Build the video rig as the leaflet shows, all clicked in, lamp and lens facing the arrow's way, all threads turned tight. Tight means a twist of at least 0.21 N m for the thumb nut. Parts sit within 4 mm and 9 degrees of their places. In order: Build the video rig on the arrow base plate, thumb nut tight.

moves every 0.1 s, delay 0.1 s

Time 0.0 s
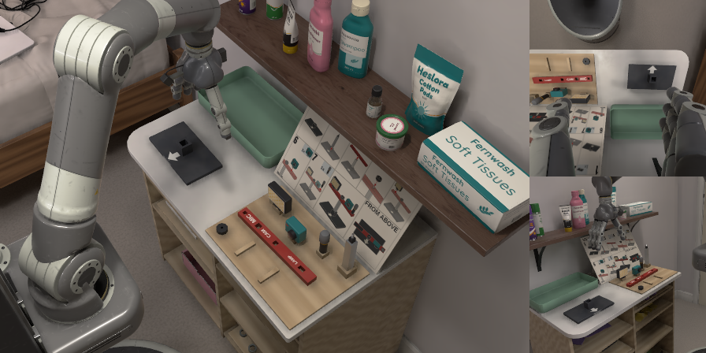C550 R463771535500600500444500583152t500408676i530590678m500590678r470590678e433662450

hold
Ri500503499r500503499
Ri500513494r500513494
Ri500520490r500520490
Ri500527483r500527483
Ri500521485r500521485
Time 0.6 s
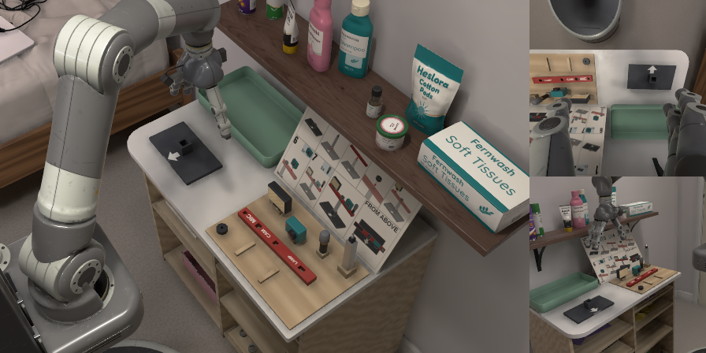C550 R463771535500600500444500583152t500408676i530606671m500590678r470606671e433662450

Ri500513490r500513490
Ri500507494r500507494
hold
Rt500501500m500499500
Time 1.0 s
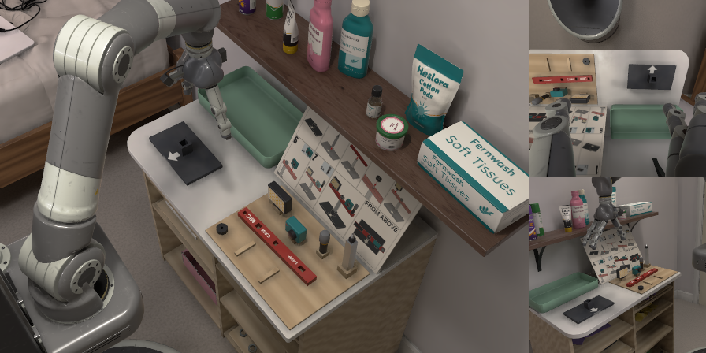C550 R463771535500600500444500583152t500407676i530624658m500590678r470624658e433662450

R504502496t500509500m500491500
R510505490t500512500m500488500
R517509483t500511499m500489499
R523512477t500509499m500490499
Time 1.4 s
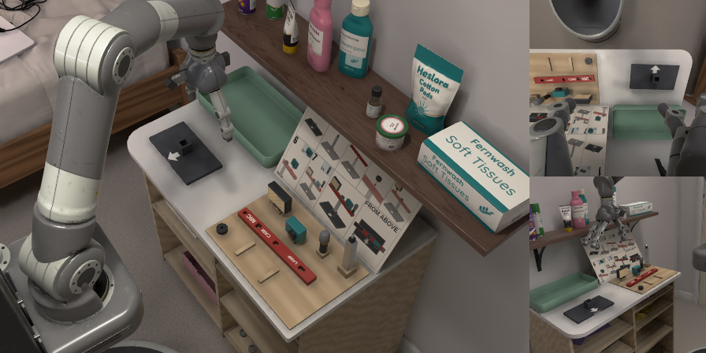C550 R466773533500600500444500583139t500417677i530625657m500579679r470625657e434662449

R528514472t500507500m500489500
R530515470500499500500t500507500m500488500
R531516469t500507500m500488500
R531516469t500507500m500488500
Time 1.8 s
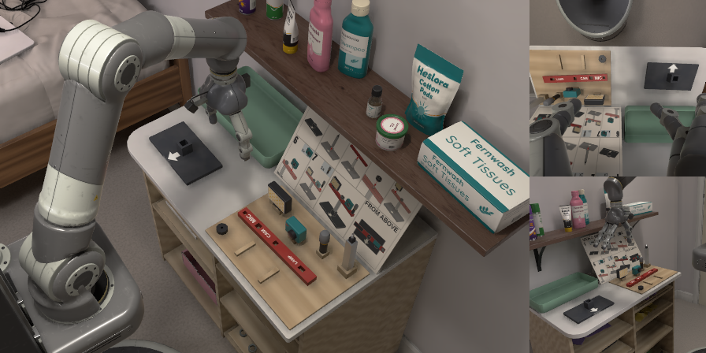C550 R477779522500600500444500583119t500425676i530625657m500567678r470625657e437661445

R531516468t500508500m500488500
R531516468500499500500t500508499m500488500
R531516469t500509499m500488500
R531516469t500509500m500488500
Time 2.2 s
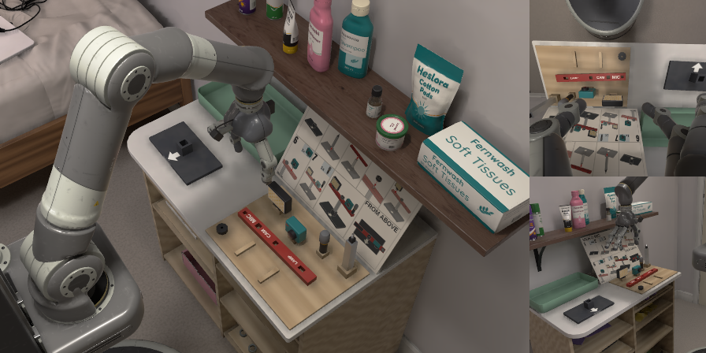C550 R493787506500600500442500582092t500435676i530625657m500551678r470625657e442662441

R531517469500499499500t500510500m500488500
R532517468t500510500m500490500
R532516469t500510500m500495500
R531516469500499500500t500511500m500497500
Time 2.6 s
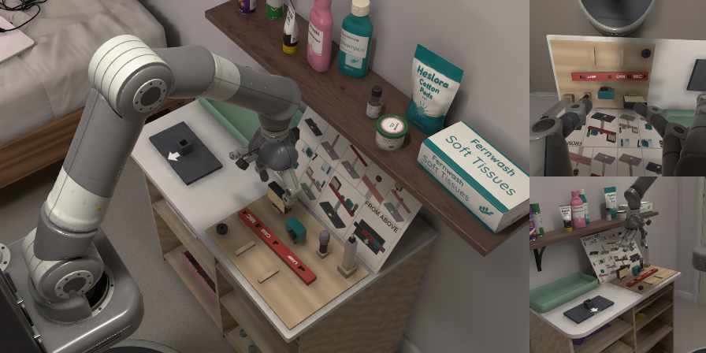C550 R505794493500600500442500581071t500444676i530625657m500538678r470625657e449664438

R531516469t500512500m500498500
R532516468t500512500
R531516468t500503500i500499501m500493499r500499501
R530516469500499499500t500512497i500494505m500479494r500494505
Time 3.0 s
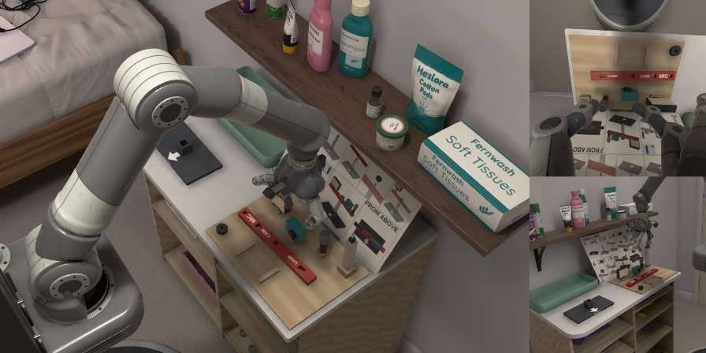C550 R521802477499600500441499581053t500458676i530625657m500535678r470625657e458668435

R531516470t500502500i500500501m500498500r500500501
R530516471t500503501m500508502
R528515476i500503497m500512503r500503497
R525514482
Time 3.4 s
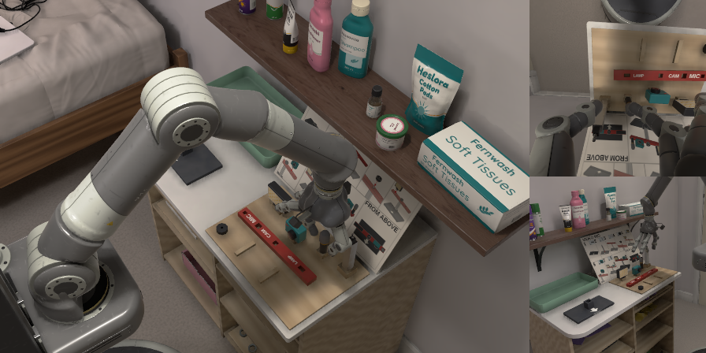C550 R534809464500600500440500580046t500462676i530623658m500531678r470623658e467673431

R520511490
R514509498
R508505502
R503502502
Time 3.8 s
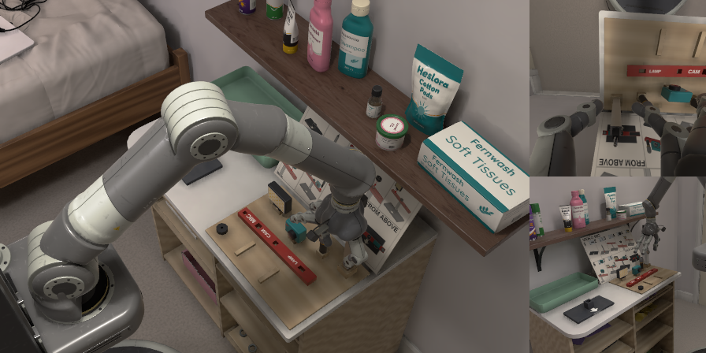C550 R542814461500600500440500580048t500463676i530624657m500534678r470624657e474679429

hold
hold
R504502504t500506500m500495500
R509506508
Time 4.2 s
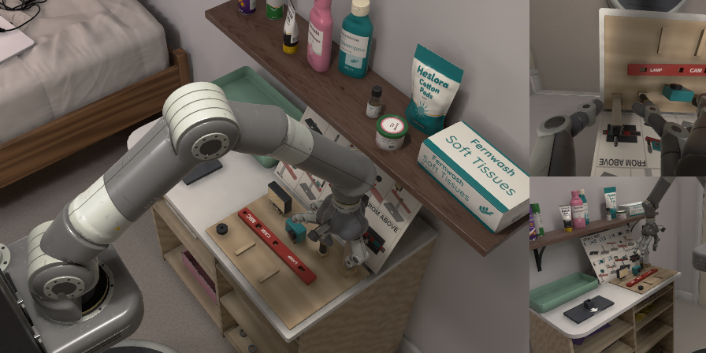C550 R543814461500600500440500580048t500463676i530624657m500534678r470625657e475680430

R512509510t500506500m500495500
R514510511t500506500m500495500
R513509510500500500500t500506500m500495500
R510507507t500506500m500495500
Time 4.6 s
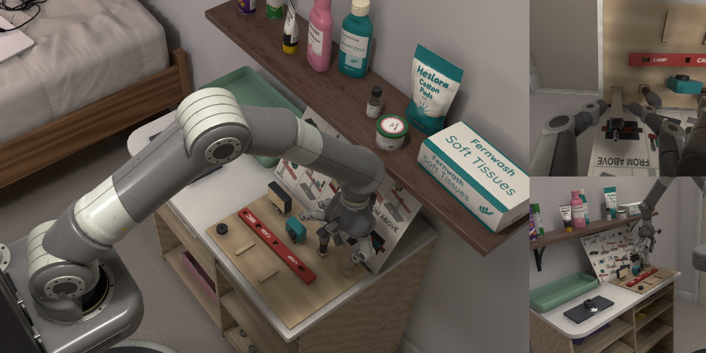C550 R548818466500600500440500580034t500471676i530625657m500528678r470625657e479685432

R505503504t500506500m500495500
Rt500506500m500495500
Rt500506500m500495500
Rt500506500m500495500
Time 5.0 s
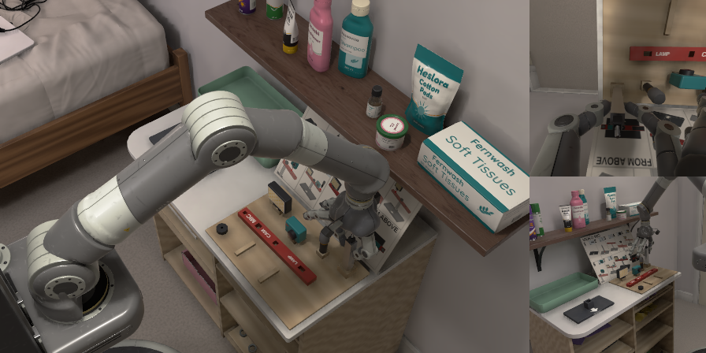C550 R550819467500600500440500580023t500477676i530625657m500523678r470625657e481688434

Rt500506500m500495500
Rt500507497i500499501m500490496r500499501
Rt500517492i500496503m500473487r500496503
Rt500527485i500494505m500458476r500494505
Rt500529484i500492506m500456474r500492506
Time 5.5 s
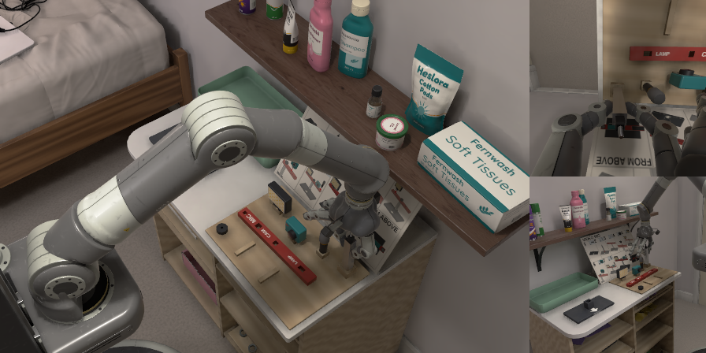C550 R550819467500600500440500580014t500481676i530623658m500519678r470623658e481688434

Rt500529485i500492506m500456474r500492506
Ri500492506r500492506
Ri500492505r500492505
R500498500i500492505r500492505
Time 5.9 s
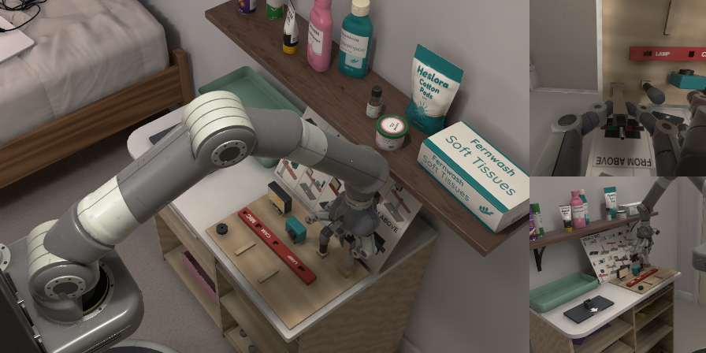C550 R550819467500600500440500580013t500483675i530614665m500519677r470614665e481688434

R500489500i500492505r500492505
R500478500
R499468500i500494504r500494504
R496462503i500494504r500494504
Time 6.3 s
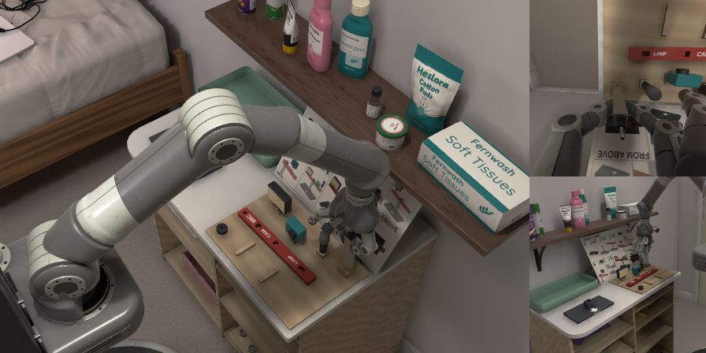C550 R550815467500600500440500580013t500483675i530605671m500519678r470605671e479685433

R489457510i500493504r500493504
R480455519i500493503r500493503
R470463528
R463474534
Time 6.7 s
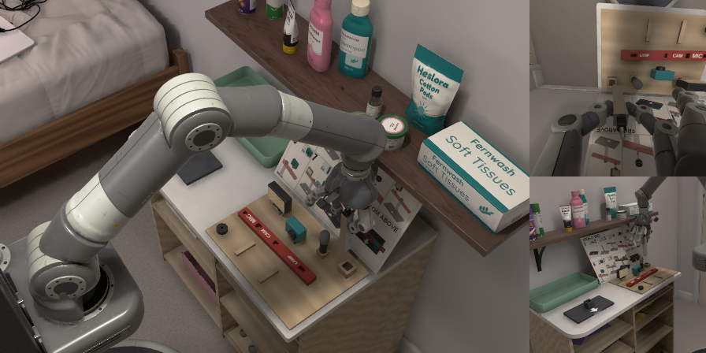C550 R547799470501600501440500580013t500483675i530598675m500519678r470598675e470676432

R458484538
R457491539500501501500e478490515
R457498540e481493516
R457503540e485496515
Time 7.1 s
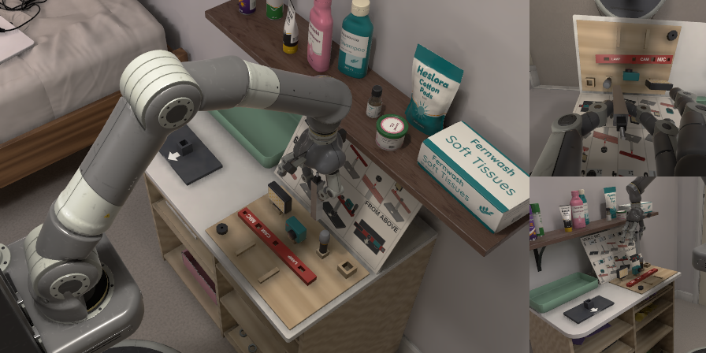C550 R528788488500600500440500580013t500483675i530594676m500519678r470594676e458669437

R456506540501500501500e487498515
R457507539501500501500
R457507539
R457507540501500501500
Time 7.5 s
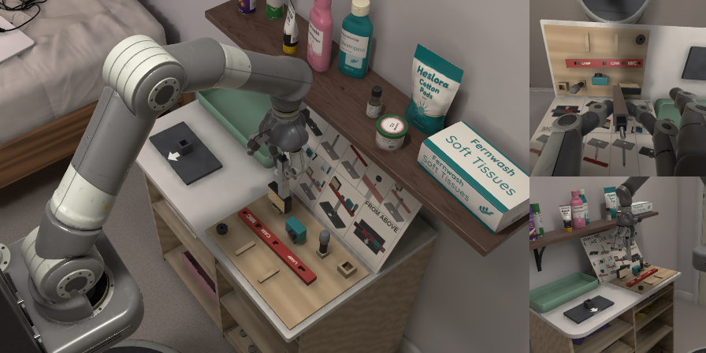C550 R508790506500600501441499581013t500483675i530594676m500519678r470594676e452668444

R457507539
R457508539
R457508539
R457508540501500501500
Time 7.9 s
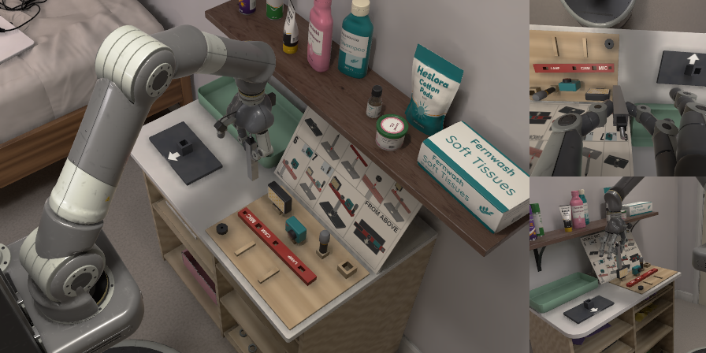C550 R492793522499600501441498581013t500483675i530594676m500519678r470594676e448669453

R457507539
R457507539
R457507540501501500500
R457508539
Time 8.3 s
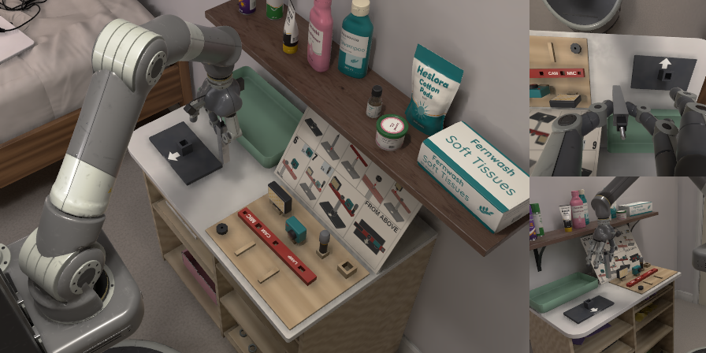C550 R472797540498600502441497581013t500483675i530594676m500519678r470594676e443674463

R457508539
R458507539
R462509535
R468511528
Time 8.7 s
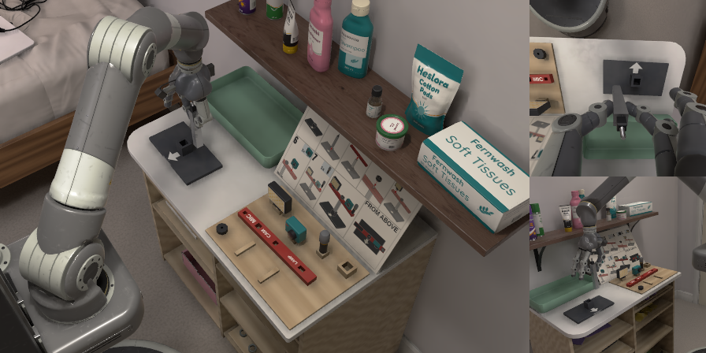C550 R451801560498600502442497582013t500483675i530594676m500519678r470594676e437681475

R480513518
R490514509
R497509503
hold
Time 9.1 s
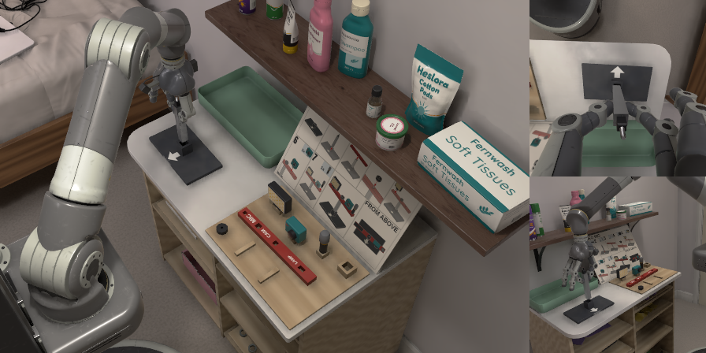C550 R441807569498600502442498582013t500483675i530594676m500519678r470594676e433687483

Rt500528486m500455473
hold
R500500499501500501500
R501501497502500501500
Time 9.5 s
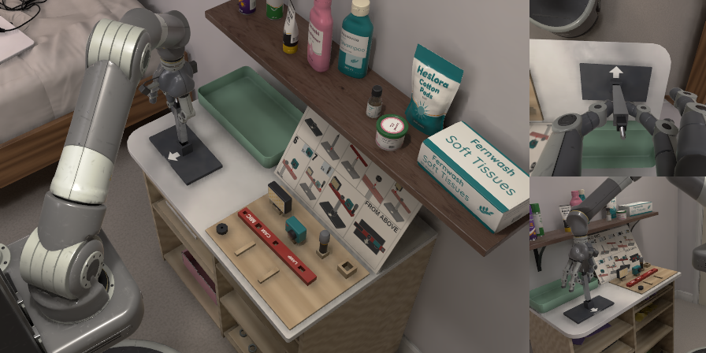C550 R441807569498600502442497581013t500483675i530594676m500519678r470594676e434687483

R503502496503501502500
R502503497
R502504499
R500505500
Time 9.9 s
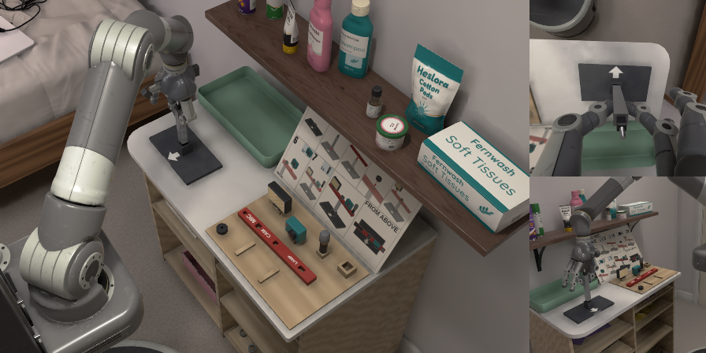C550 R442809568496600506443493582013t500483675i530594676m500519678r470594676e435686481

R500504500
R500504500
R499505500
R500506500
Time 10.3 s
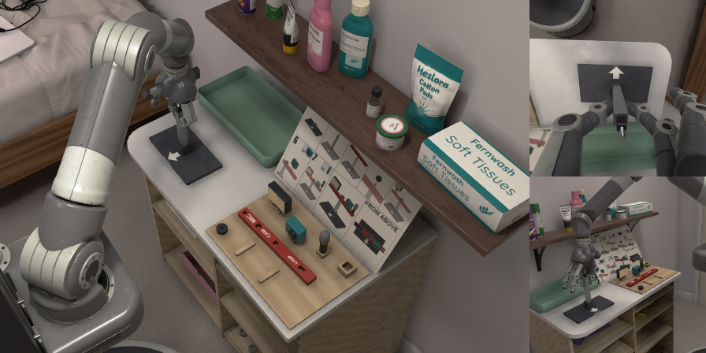C550 R442811568496600506443493582013t500483675i530594676m500519678r470594676e436687482

R500506499
hold
R500501500
hold
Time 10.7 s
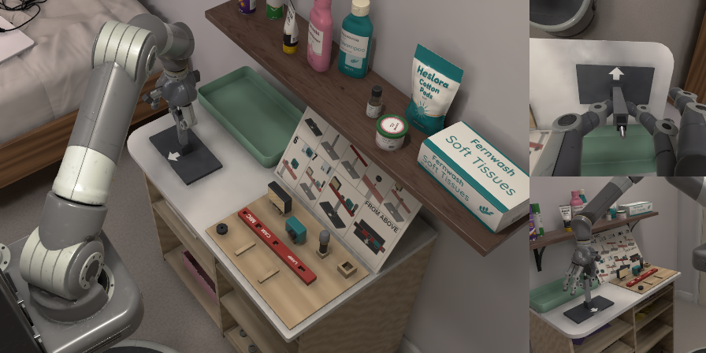C550 R442813568496600505443493582013t500483675i530594676m500519678r470594676e436688483

hold
R500503500
R500508499
R500511500
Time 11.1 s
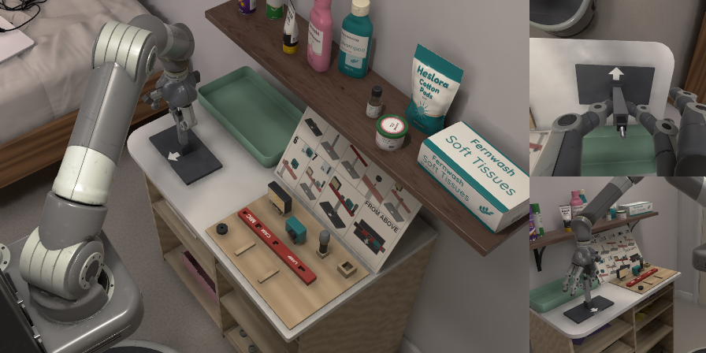C550 R442814568496600506443493582013t500483675i530594676m500519678r470594676e436689483

R500510500
R500509499
R500509499
R500509499
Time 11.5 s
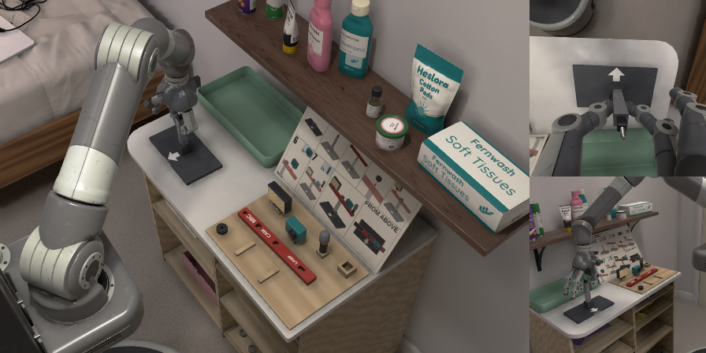C550 R442818568496600506443493582013t500483675i530594676m500519677r470594676e437691485

R500511499
R500511499
R500511499t500528486m500456475
hold
R500510499
R500506500
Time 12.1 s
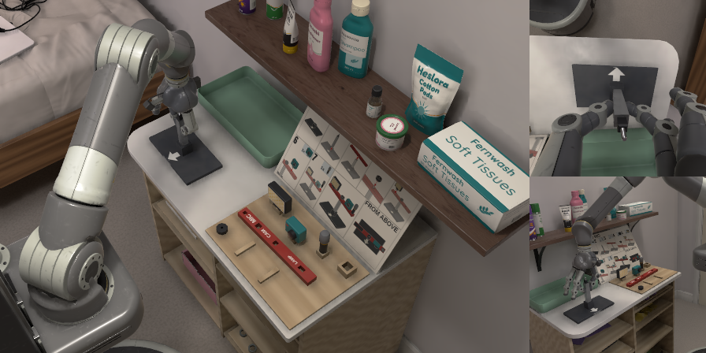C550 R442818568496600506443493582012t500483675i530594676m500519677r470594676e437691485

R500503499
R500499499
R500497500
R500496500
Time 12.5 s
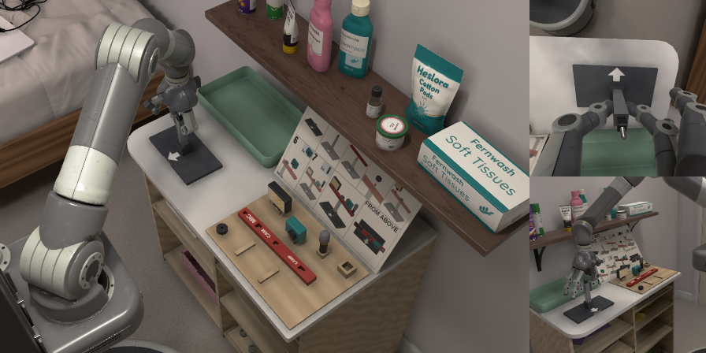C550 R442818568496600506443493582013t500483675i530594676m500519677r470594676e437691485

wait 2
R500497499t500519491m500461480
Rt500502503i500499501m500486497r500499501
Rt500466510i500498502m500524508r500498502
R500498499t500439505i500497502m500551506r500497502
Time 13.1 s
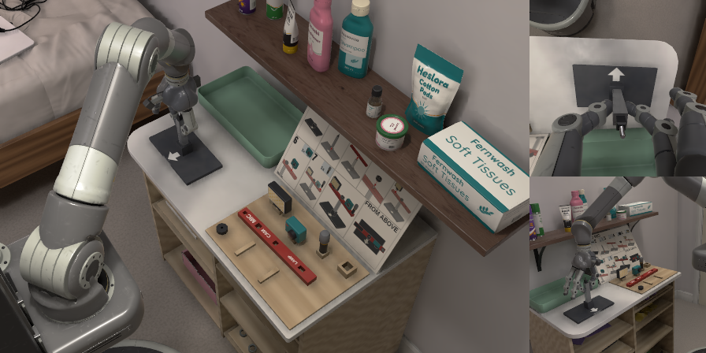C550 R442818568496600506443493582016t500480678i530594676m500519679r470594676e437690485

Rt500436498i500497501m500564499r500497501
Rm500539496
Rt500476493i500499500m500525494r500499500
Rt500487495m500514496
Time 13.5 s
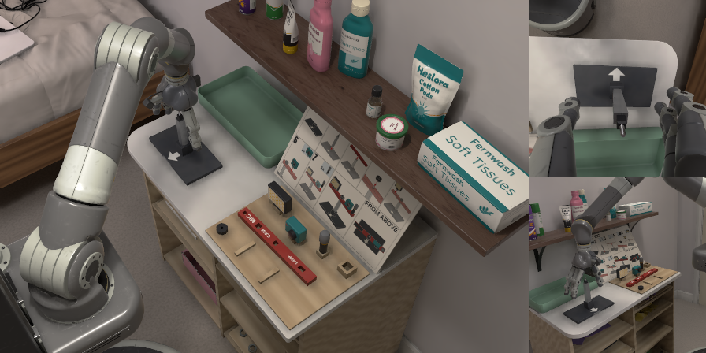C550 R442817568496600506443493582138t500418680i530591678m500579682r470591678e437690485

Rt500491496
R500495500t500504498i500491500m500495498r500491500
R500486499t500510499i500488500m500489499r500488500
R502476497t500510499i500489500m500490499r500489500
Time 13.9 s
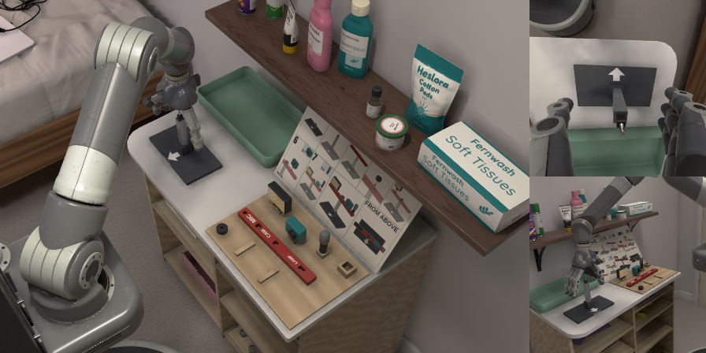C550 R442816568496600506443493582148t500413677i530584679m500584679r470584679e437690484

R505467494t500509499i500489499m500490499r500489499
R510464488t500507500i500489500m500489500r500489500
R515466480t500507500i500489500m500489500r500489500
R521473473t500507500i500488500m500488500r500488500
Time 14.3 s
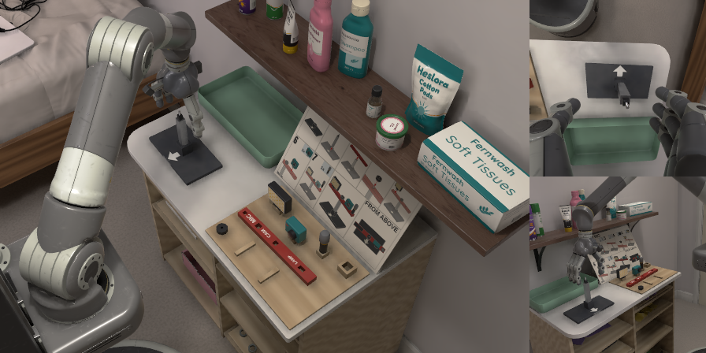C550 R444803565496600506443493582126t500423676i530571678m500572678r470571678e436682478

R526481468t500507500i500488500m500489500r500488500
R529490465t500508500i500488500m500488500r500488500e505483475
R529496463t500509499i500488500m500488500r500488500e505486477
R529501463t500510500i500488500m500488500r500488500e507488479
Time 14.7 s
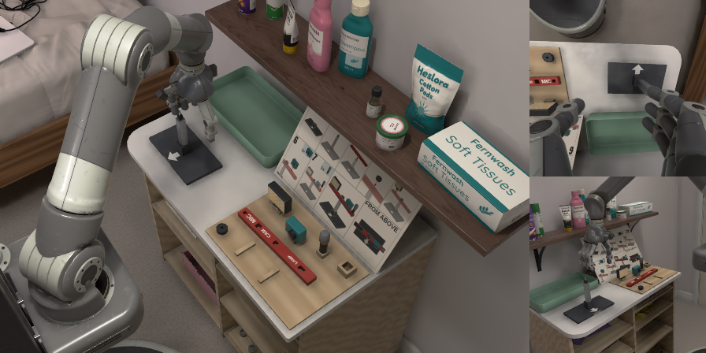C550 R456794549496600506443493582101t500432676i530555678m500556678r470555678e438673466

R529505463500499500500t500510500i500488500m500488500r500488500
R529507463499496500500t500511500i500488500m500488500r500488500
R529509464499492500500t500511500i500495500m500495500r500495500
R529511464499486499500t500510500i500495500m500495500r500495500
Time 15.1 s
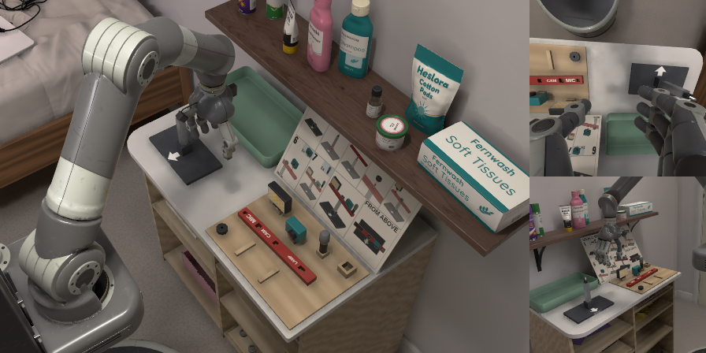C550 R469796533496600506439493579075t500444676i530541678m500542678r470541678e442668456

R529511464499479499500t500511500m500496500
R529510464499474499500t500512500
R529510464499471499500t500503500i500497500r500497500
R528511465499471499500t500512498i500492499m500492499r500492499
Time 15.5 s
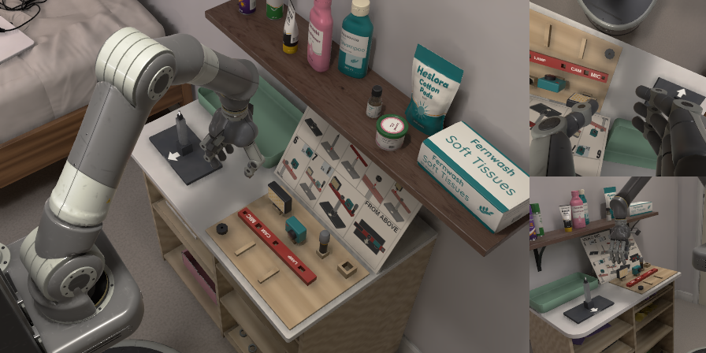C550 R482801516496600504416494554058t500456676i530538678m500538678r470538678e449668449

R529511465499471498500t500503500i500499500m500498500r500499500
R528511464499471498500t500512498i500496499m500495499r500496499
R528511464499471499500t500500501i500504500m500503500r500504500
R528512464500471499500t500499500
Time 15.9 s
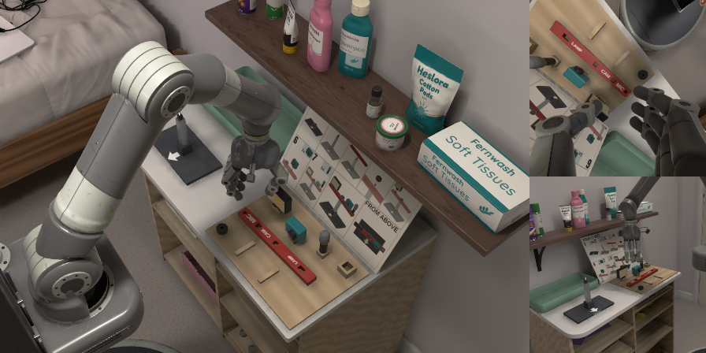C550 R494806500497600501401497511046t500464675i530533678m500533678r470533678e457669441

R528514464500471498500
R527517466500471498500t500498500
R526521468500471499500
R523526471500474499500e526516479
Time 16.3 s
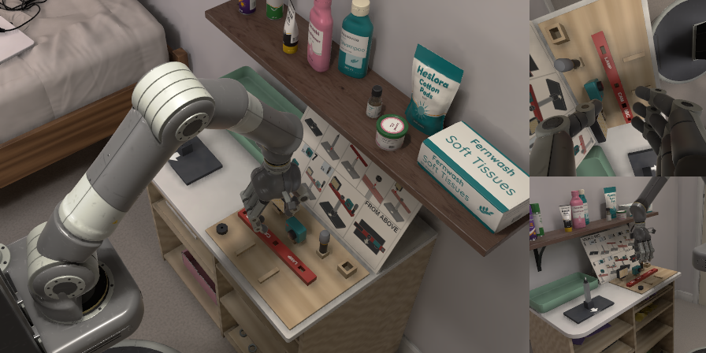C550 R507813485498600500406498466051t500461676i530537678m500536678r470537678e465672432

R520530474500478499500e531522474
R515531481501483499500e531525476
R509530489501490499500e523522487
R504526495500495499500e515516499
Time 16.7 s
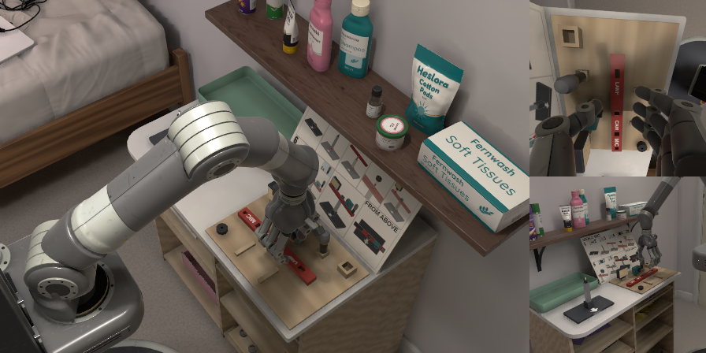C550 R515827474499600500421499439052t500461676i530537678m500536678r470537678e478681422

R501519499
R500511500
hold
R500501500
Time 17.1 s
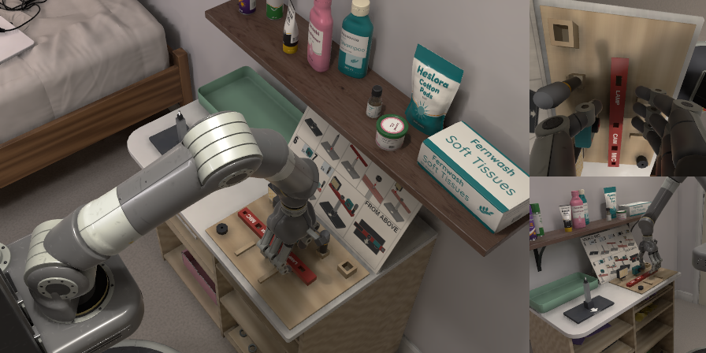C550 R515834474500600500423500436052t500461676i530537678m500536678r470537678e483687422

hold
hold
R499506499t500505500i500496500m500495500r500496500
R499513499
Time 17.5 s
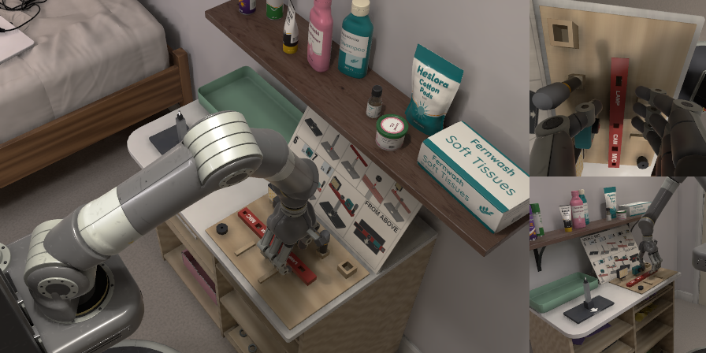C550 R515834474500600500423500437051t500461676i530537678m500536678r470537678e483687422

R500515500i500496500r500496500
R500512500t500505500i500496500m500496500r500496500
R500507499t500505500i500496500m500496500r500496500
Ri500496500m500496500r500496500
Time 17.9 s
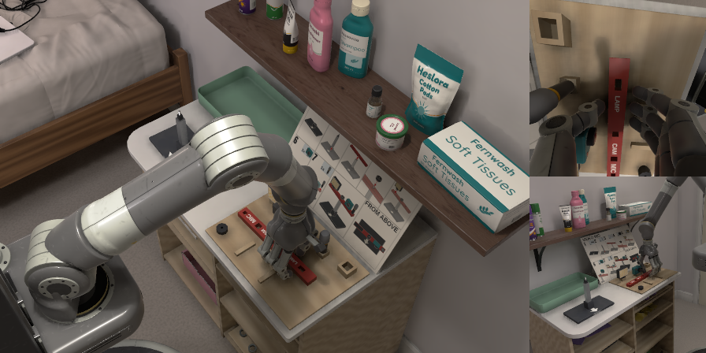C550 R515840474500600500423500437038t500467676i530532678m500529677r470532678e486691424

Rt500504500i500496500m500496500r500496500
R499501500t500504500i500496500m500496500r500496500
Rt500505500i500496500m500496500r500496500
Ri500496500m500496500r500496500
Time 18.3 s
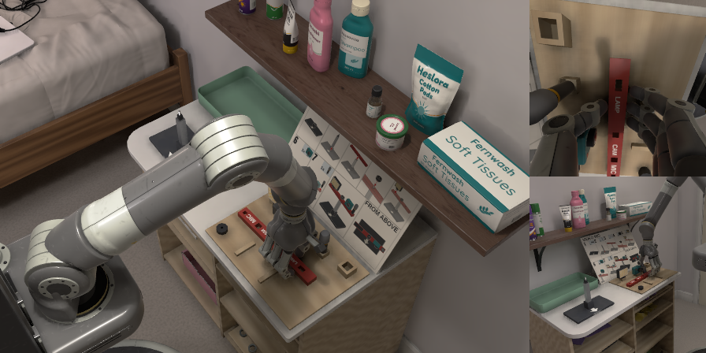C550 R515840474500600500423500437031t500470676i530528678m500525677r470528678e486691424

Rt500505500i500496500r500496500
Rt500499500i500496500m500501500r500496500
Ri500496500r500496500
Rt500506499i500499500m500497500r500499500
Rt500518494i500494498m500491498r500494498
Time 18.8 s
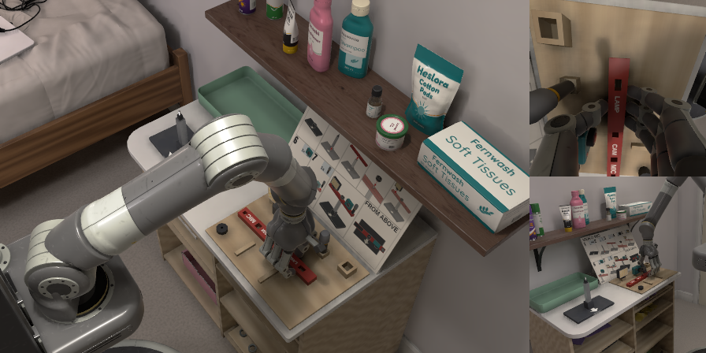C550 R515840474500600500423500437029t500472676i530523678m500524678r470523678e486691424

Rt500529488i500488495m500485495r500488495
Rt500531486i500485494m500484494r500485494
Ri500484494r500484494
R500498500r500485495
R500488500
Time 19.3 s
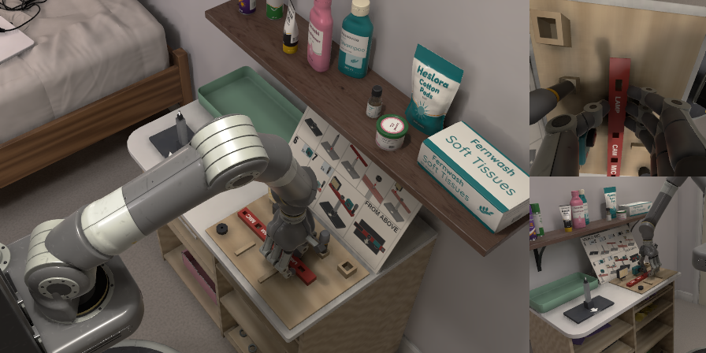C550 R515840474500600500423500437024t500475675i530522677m500522678r470522677e486691424

R499475501500501500500
R496460504500505500500
R493451509500511500500
R488449517500519500500
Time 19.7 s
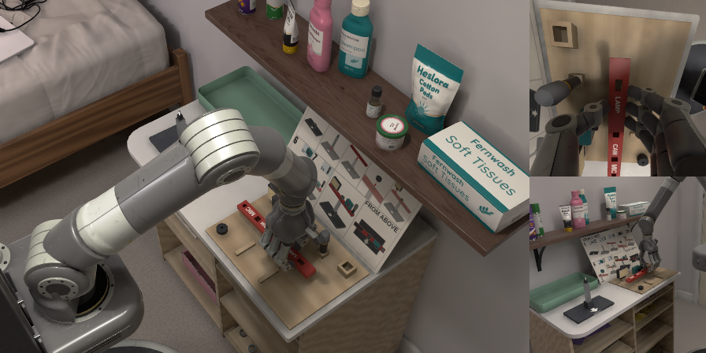C550 R514830474500600500420500439024t500475675i530522677m500522678r470522678e481684422

R482452524500527501500
R476458531500534501500
R471464537500539501500
R468471541500541500500
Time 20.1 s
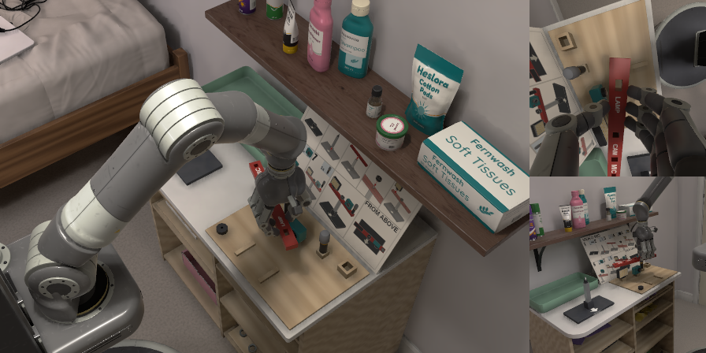C550 R507809484500600500403500475024t500475675i530522677m500522678r470522678e467672425

R467477543500542500500
R467483543500541501500
R467487543501540501500
R467491543501540500500
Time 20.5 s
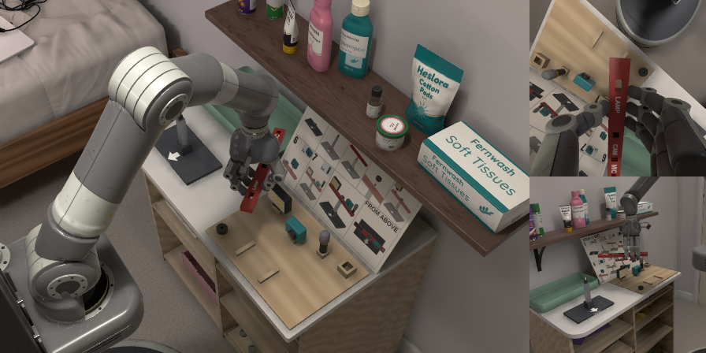C550 R492798503500600499408500538024t500475675i530522677m500522678r470522678e456667436

R466493543500540500500
R466495544501540500500
R466496543501540500500
R465497544501540500500
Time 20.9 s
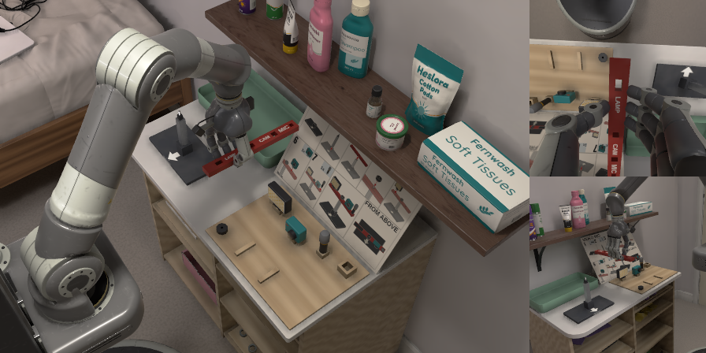C550 R477795523500600500447500585024t500475675i530522677m500522678r470522678e448668449

R465497545501541500500
R464497546501542500500
R464497545500542500500
R464498546500541500500
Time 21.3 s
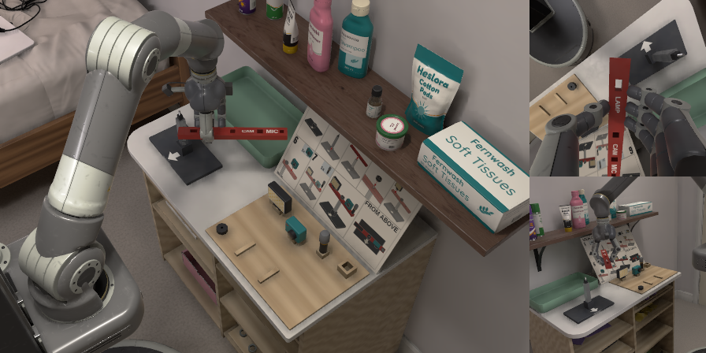C550 R462794543500600500509500600024t500475675i530522677m500522678r470522678e441672463

R464498546501540499500
R464497545501536499500
R464497545501530500500
R468500542501521500500
